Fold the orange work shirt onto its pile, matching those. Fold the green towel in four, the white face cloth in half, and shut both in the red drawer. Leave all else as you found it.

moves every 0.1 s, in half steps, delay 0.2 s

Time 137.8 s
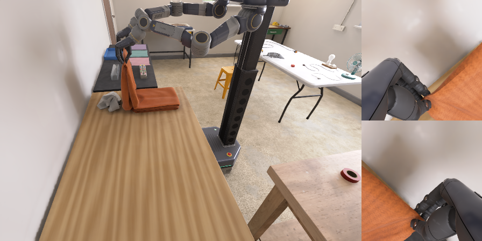C539 R411592545482598500409484462002t518532624i522550626m504548626r488547622l472549609e497536614 L425592490484598491598517511000t514469624i521453624m502454625r487452622l472451609e532560469

R544532511498500504500e505506528 L546532509498500504500
R546532509498500504500 L546530509498500504500
R547530511498500504500 L546530509501500504500
R547532511498500504500 L546532509501500504500
R545530512501500504500 L545530512498500504500
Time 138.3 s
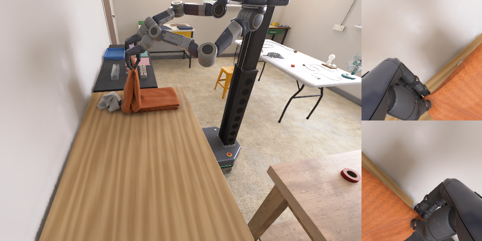C539 R422601548478597499410479462002t518532624i523550626m504548626r488547622l472549609e499538624 L437601493480597489597521511000t514469624i521453624m502454625r487452622l472451609e542571464

R545532512501500504500 L545530512498500504500e533532491
R544532511499498506500e511524522 L546532509498500504500e533530491
R546532509498498504500e511528519 L545532508498500504500
R547530511498500504500e513532518 L546530509501500504500
R544530511e514530520 L544530511501500504500
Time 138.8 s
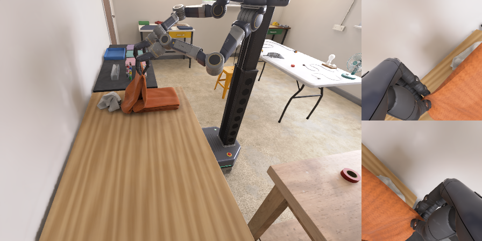C539 R434610550473596497411474462002t518532624i523550626m504548626r488547622l472549609e502545632 L448610495476596488596526510000t514469624i521453624m502454625r487452622l472451609e552581462

R537524508500500503500e512526514 L539524510
R530518508500500503500e510520510 L529518506498500501500
R522514504 L522514504
R515510504 L515510504
R507502503501500502500
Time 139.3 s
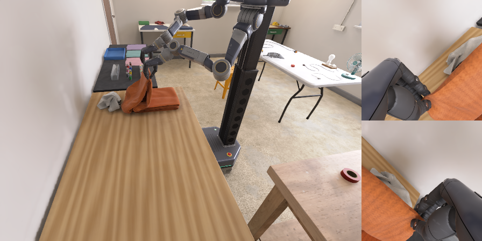C539 R443616552471596497412472462002t518532624i523550626m504549626r488547622l472549609e506552636 L457616498473596488595528510000t514469624i521453624m502454625r487452622l472451609e561588463

L504500499
L503498498500500503500
hold
L503498500
hold
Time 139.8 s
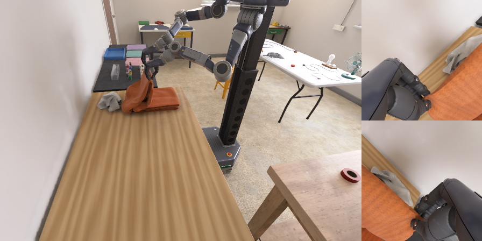C539 R443617553470595497412471462002t518532624i523550626m504549626r488547622l472549609e506553637 L458617498472595487595529510000t514468624i521453625m502454625r487452622l472451609e562589463

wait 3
R511504502 L511504502
R521512505500500503500 L520510503
R533520509498500504500 L532518507500500503500
R541526510498500504500 L542526507499500506500
R546530509500500503500e521534512 L546530509
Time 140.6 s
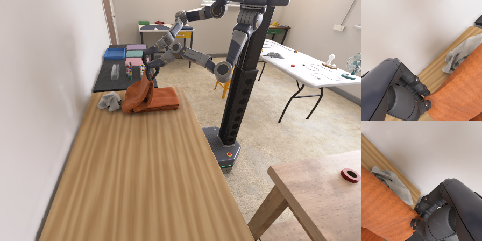C539 R446619553469595497412470462002t518532623i523550626m504549626r488547622l472549609e508556639 L460618498472595487595529510000t514468624i521453625m502454625r487452622l472451609e566592464

R544528511501500504500e520530511 L544530511498500504500
R541530510499500506500e524530513 L543530509498500504500e549524517
R541532510498500504500e525534512 L543530509498500504500e551522520
R543532509498500504500e527534510 L542532507498500504500e554522525
R541532510499500506500 L543532509499498506500e555522530
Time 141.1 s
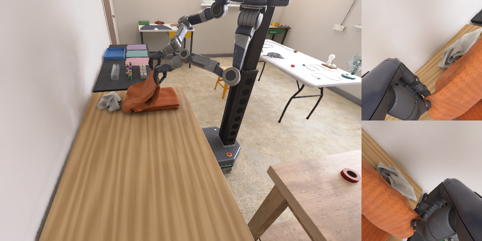C539 R456626556466594496413467462002t518532623i523550626m504549626r488547622l472549609e513564642 L470626500468594486594533510000t514468624i521453625m502454625r487452622l472451609e578598468

R541532510 L543532509e554518528
R541532510501500504500 L540532508500500503500
R539534510499500506500 L537534508498500504500
R537536508498500504500 L540534508499500506500
R539536510498500504500 L540534508499500506500
